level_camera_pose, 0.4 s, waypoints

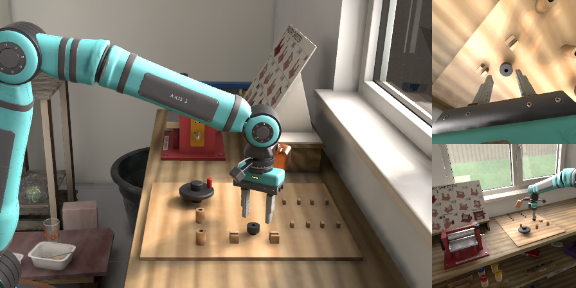R 114 617 1171, 1 100 0, -89 1 46, 48. Base. Camera 1459, 1 35 94, 100 -2 0
R528654543501600500411501546048 B500500500

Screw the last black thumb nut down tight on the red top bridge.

R527662542500600500411500546048
